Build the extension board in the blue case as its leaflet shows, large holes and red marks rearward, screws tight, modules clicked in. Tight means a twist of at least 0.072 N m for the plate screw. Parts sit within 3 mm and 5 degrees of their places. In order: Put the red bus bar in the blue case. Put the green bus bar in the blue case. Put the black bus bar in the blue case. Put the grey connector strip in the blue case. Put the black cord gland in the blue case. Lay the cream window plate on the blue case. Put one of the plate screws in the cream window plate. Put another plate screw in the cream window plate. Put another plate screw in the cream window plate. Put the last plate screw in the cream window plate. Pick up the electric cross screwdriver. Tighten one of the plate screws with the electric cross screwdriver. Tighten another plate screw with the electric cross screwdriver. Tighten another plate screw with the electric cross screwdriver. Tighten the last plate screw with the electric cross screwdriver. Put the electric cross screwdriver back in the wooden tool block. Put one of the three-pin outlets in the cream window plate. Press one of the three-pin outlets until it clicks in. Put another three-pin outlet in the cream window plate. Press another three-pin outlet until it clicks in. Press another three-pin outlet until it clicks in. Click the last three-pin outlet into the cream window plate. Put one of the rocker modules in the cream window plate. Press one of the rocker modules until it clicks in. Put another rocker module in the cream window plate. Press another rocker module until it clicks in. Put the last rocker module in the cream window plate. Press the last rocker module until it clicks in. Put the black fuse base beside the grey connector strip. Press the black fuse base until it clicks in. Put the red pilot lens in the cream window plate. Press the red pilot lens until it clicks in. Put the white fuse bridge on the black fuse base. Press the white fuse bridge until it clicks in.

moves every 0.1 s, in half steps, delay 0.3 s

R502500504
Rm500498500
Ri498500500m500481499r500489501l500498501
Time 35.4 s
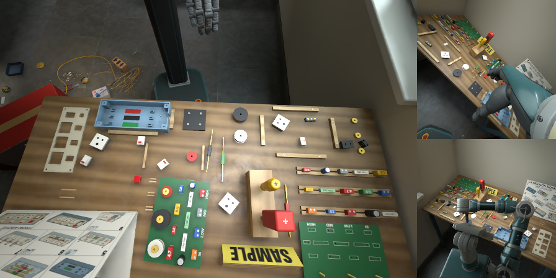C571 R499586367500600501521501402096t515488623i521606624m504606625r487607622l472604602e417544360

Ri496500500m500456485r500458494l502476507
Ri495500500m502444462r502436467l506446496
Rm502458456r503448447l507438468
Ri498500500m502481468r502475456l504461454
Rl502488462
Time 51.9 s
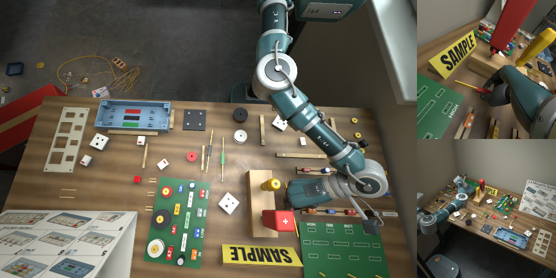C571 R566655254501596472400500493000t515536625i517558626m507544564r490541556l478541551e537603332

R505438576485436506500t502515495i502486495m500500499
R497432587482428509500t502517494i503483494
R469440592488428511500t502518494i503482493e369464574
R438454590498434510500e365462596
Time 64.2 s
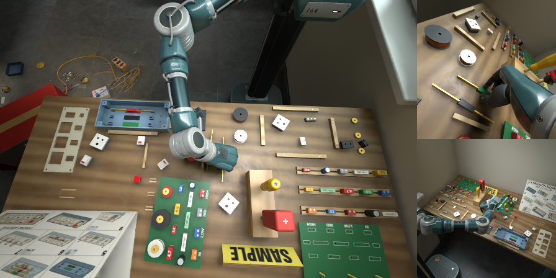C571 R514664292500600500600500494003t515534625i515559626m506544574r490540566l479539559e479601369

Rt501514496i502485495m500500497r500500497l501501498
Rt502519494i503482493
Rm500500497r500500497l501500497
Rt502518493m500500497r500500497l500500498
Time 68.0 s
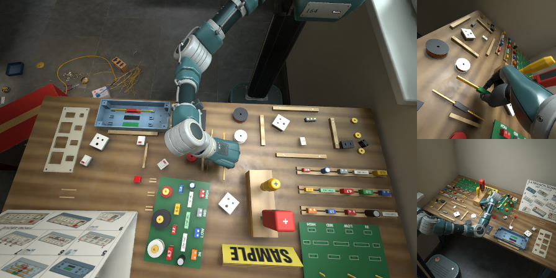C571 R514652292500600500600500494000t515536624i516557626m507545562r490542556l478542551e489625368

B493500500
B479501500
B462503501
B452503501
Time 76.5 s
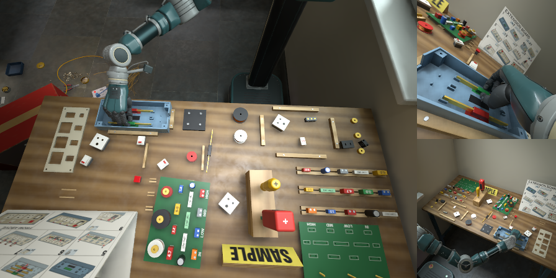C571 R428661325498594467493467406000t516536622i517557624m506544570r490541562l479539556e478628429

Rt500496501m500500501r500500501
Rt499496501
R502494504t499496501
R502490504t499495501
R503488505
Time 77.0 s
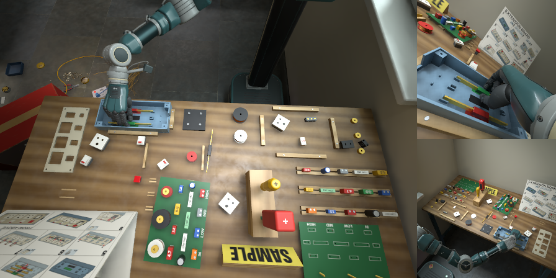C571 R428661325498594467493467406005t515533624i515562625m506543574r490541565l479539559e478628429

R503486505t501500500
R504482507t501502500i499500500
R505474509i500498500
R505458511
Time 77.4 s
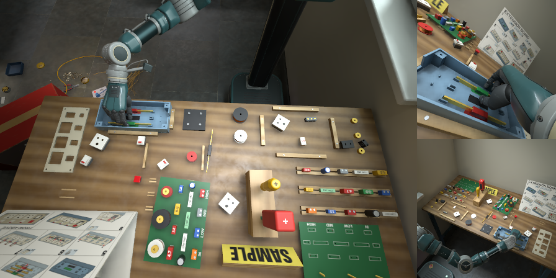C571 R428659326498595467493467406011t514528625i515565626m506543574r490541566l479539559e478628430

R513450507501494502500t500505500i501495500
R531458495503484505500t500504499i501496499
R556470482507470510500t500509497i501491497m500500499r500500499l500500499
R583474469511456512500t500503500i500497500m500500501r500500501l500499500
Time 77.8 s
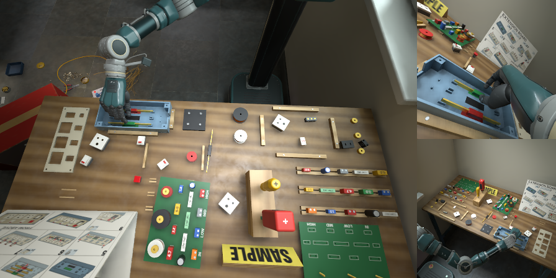C571 R429652327498595468495467406007t515531625i515563626m506543574r490541566l479539559e476625432

R603474460514444515500t500505499i500495499m500500499r499500500l500500499
R617480456516436514500t501509497i501492497m500500497r500500497l500500498
R622486453516432514500t500498500i500501500m500500501r499500500l500500501
R624492452515430512500t500502500i500498500m500500501r500499500l501500500
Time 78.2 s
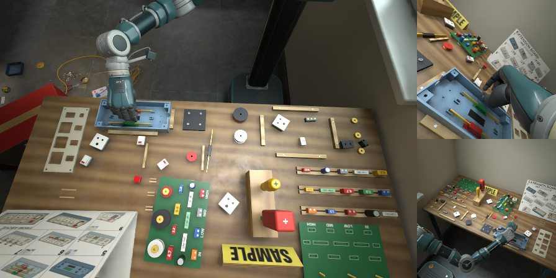C571 R445647322498597474525476406000t515537624i516556625m506543574r490540566l479539559e475621427

R624496452516430510500t500499501i500501501m500500498r500500498l501501499
R625500454515430508500t500497501i500503501m500500501r500500501l500500501
R623506455514432506500i499504501m500500501l500500501
R621518456515432503500
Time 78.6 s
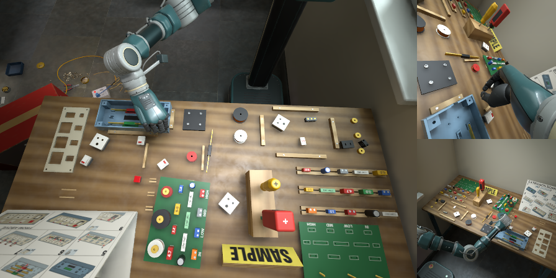C571 R473646311499599487573492433000t515540623i517554624m506544572r490540564l479540558e480620408

R610526459515438503500
R594526468512448501500
R568526479507462501500
R539532489504478500500
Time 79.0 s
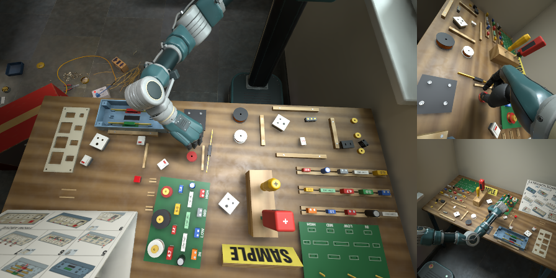C571 R496650302500600497596500473000t515536624i516557625m506543574r490540566l479539559e493616385

R519530497503490501500
R507518501
hold
hold
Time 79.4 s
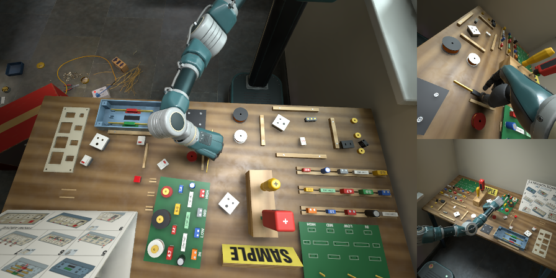C571 R503656299500600500599500487000t515536624i516557625m506543574r490540566l479539559e501614376

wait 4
R500508504500502500500
R496518506500504500500
R496522506
R499516503
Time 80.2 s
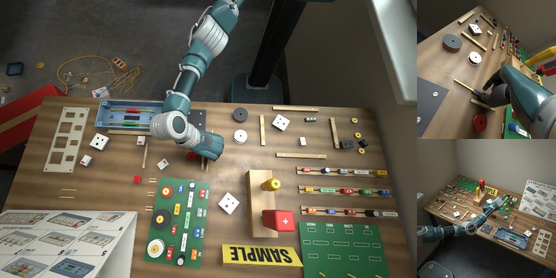C571 R503657299500600500599500487000t515536624i516557625m506543574r490540566l479539559e501614376

R504508503
R504502503
hold
Rt500501500
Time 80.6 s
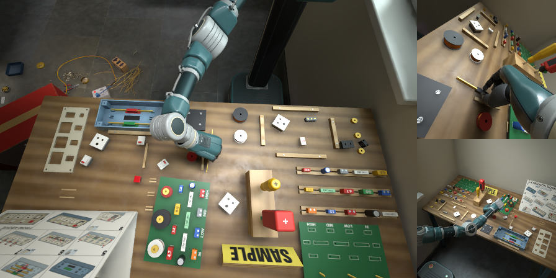C571 R502661299500600500599500485000t515536624i516557625m506543574r490540566l479539559e502616376

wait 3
R502500504
hold
Ri500499501
hold
hold
R504502503
Rt500501501i501498499
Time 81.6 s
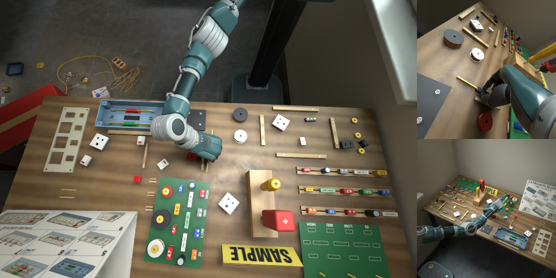C571 R502661299500600500599500485000t515536624i516559627m506543574r490540566l479539559e502616376

R506502504
R511502503
R514500502i500498498
R516500501t500503499
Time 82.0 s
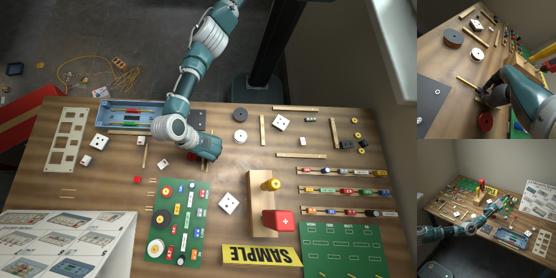C571 R502662299500600500599500485001t515535626i516558626m506544574r490540566l479539559e502616376

R516498501t500504499i500497499
R514496502t500504498
R510490502
R505486502t501502498i500499499
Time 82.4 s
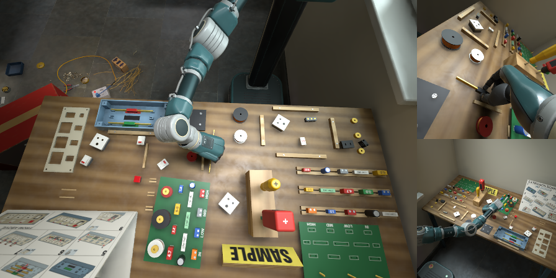C571 R505662299500600500599500485002t515535625i516559625m506544574r490540566l479539559e502617376

R502486504t500495498i499505498
Rt500492500i499508500
hold
Rt500496501
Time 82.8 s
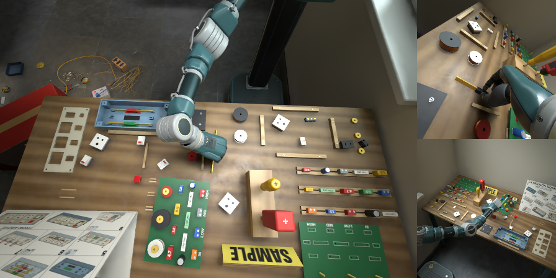C571 R506660299500600500599500485000t515536624i516558624m506544574r490540566l479539559e502617377

hold
hold
R501510502500498500500
R499522503500496500500t500503500i500498500
R500518504500496500500t500505500i500496500
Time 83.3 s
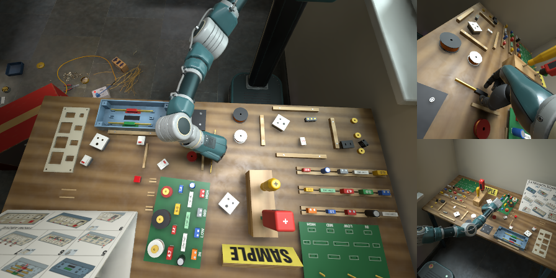C571 R506660299500600500599500485011t515528624i515564625m506544574r490540566l479539559e502617377

Rt500505500
Rt500505500i500496500
Rt500504500i500496500
Rt500504500i500496500
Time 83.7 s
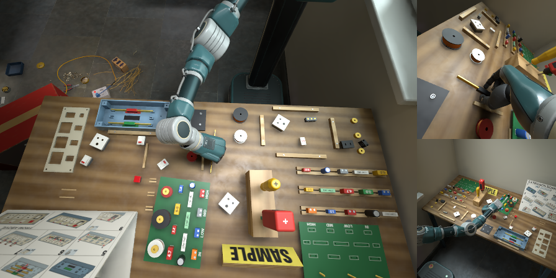C571 R505663299500600500599500488005t515533624i515561625m506543574r490540566l479539559e503617376

Rt501500500i500499500
Rt501506498i501494498m500500499r500500499
Rt501513495i502488495m500500497r500500497l500500497
Rt502517494i503484494l501500497
Rm500500497r500500497
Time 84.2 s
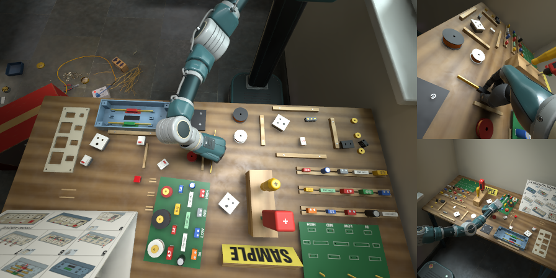C571 R505663299500600500599500488002t515534625i516559626m506544574r490540566l479539559e503617376

Rm500500497r500500497l501501498
Rm500500497l501501498
Rm500500497r500500497l500500498
Rm500500497r500501497l500500498
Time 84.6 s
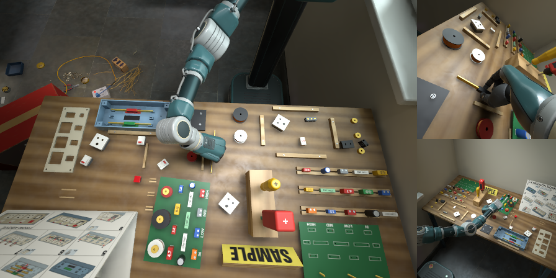C571 R505663299500600500599500488000t515536624i516558625m507544571r490540563l479539557e503617376

R502496504
R502482504m500500497r500501497l500501498
R497466504500502500500
R485456510500512500500t502516494m500500497r500501498l500501498
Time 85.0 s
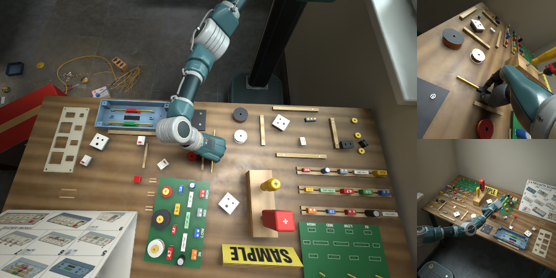C571 R505663299500600500599500488000t515536624i517558625m507544567r490541559l479540553e503617376

R464456518498522501500
R440458528498534501500
R422458536498544501500m500501499r499501499l500501499e441500560
R407462543500554500500
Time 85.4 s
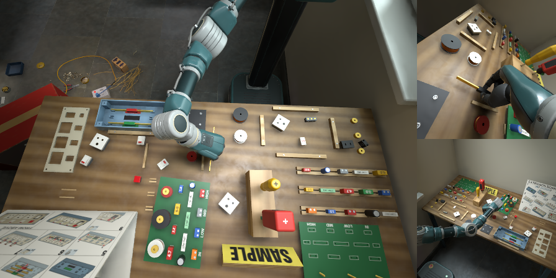C571 R500655301500600500597500477000t515536624i517558625m507544564r490542556l478541551e499617379

R399470548499560498500
R396482547497562499500
R394492548498562501500
R392496549498562501500
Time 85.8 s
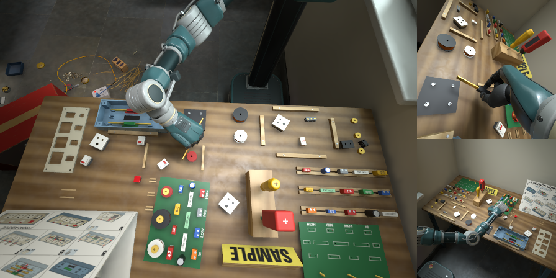C571 R482648309500600500584500446000t515537624i517558625m507545563r489542556l478542551e486617394

R393498550498562501500
R393502550498562501500
R394506548497562499500
R396512547497560499500
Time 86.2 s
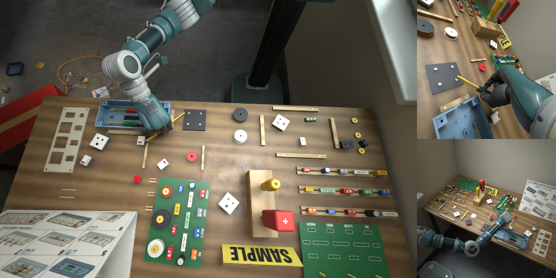C571 R460647318499600499552499414000t515537624i517558625m507545563r489542556l478542551e477617411

R404516545498558501500
R421518538498548501500e489488535
R441518530498536501500
R464524518500522500500
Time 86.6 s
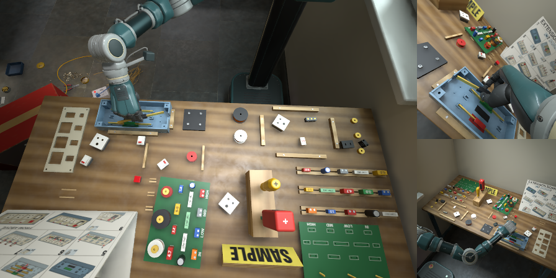C571 R436650329499600497506497400000t515537624i517558625m507545563r489542556l478542551e473615423

R485528510501510502500
R497520504
R502506504
hold
